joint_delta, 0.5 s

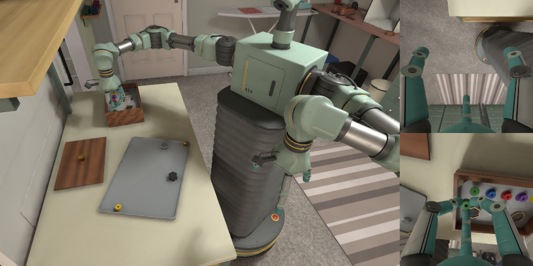R joints 82 77 -84 85 -126 108 -66, 435 -555 117, 0 0 -100, -77 -64 0, 15, tips 0 -16 146, 14 7 146, -13 7 146. L joints 102 60 -82 129 -117 124 -62, 363 268 241, 0 0 -100, 0 -100 0, 142, tips 0 82 147, 71 -41 147, -71 -41 147. Torso joints 390. Base. Camera 802 388 764, -53 -53 -66, -72 69 3

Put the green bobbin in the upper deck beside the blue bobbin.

R466501497455524446456485t500507497i490495495m509494495 B500500500
